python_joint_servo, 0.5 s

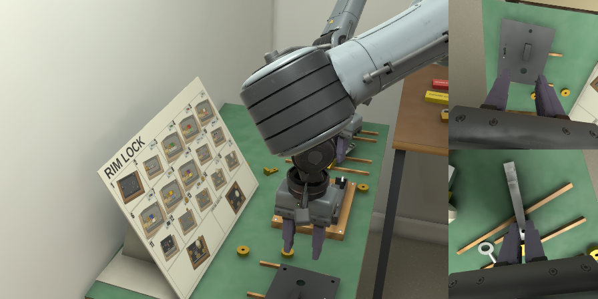R joints 65 48 -120 114 -49 -34 80, 268 -235 21, 0 0 -100, -92 38 0, 11. L joints 83 59 -124 133 -61 -29 63, 257 265 132, 0 0 -100, 100 -7 0, 40. Torso joints 593. Base. Camera 124 1078 826, 27 -81 -52, -95 -31 -2
right.servo_j([1.136, 0.837, -2.100, 1.991, -0.850, -0.586, 1.401])
right.gripper.move(0.011)
left.servo_j([1.444, 1.038, -2.157, 2.325, -1.062, -0.509, 1.101])
left.gripper.move(0.040)
torso.move(0.593)
base.move(0.000, 0.000, 0.000)

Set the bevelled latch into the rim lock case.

right.servo_j([1.231, 0.862, -2.081, 2.117, -0.978, -0.567, 1.519])
right.gripper.move(0.000)
left.servo_j([1.447, 1.040, -2.156, 2.327, -1.066, -0.506, 1.102])
torso.move(0.592)
